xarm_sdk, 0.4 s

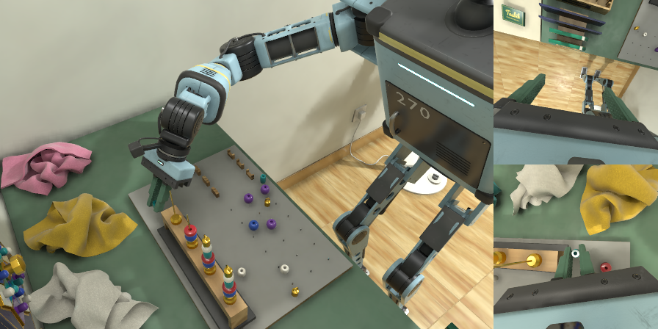R 686 -240 74, 51 13 -85, 25 -97 0, 14. L 356 325 353, 0 0 -100, 0 -100 0, 110. Base. Camera 821 311 743, -40 -57 -72, -82 57 0
right.set_servo_cartesian([685.8, -240.4, 74.3, 179.9, -31.4, 14.3])
right.set_gripper_position(106)
left.set_servo_cartesian([356.2, 325.0, 352.7, 180.0, 0.0, -0.1])
left.set_gripper_position(850)
base.move(0.0, 0.0, 0.0)

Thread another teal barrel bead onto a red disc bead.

right.set_servo_cartesian([659.3, -215.5, 155.8, 179.9, -31.2, 10.0])
right.set_gripper_position(63)
left.set_servo_cartesian([356.1, 324.8, 352.3, 180.0, 0.0, -0.1])
base.move(0.0, -0.2, 0.0)
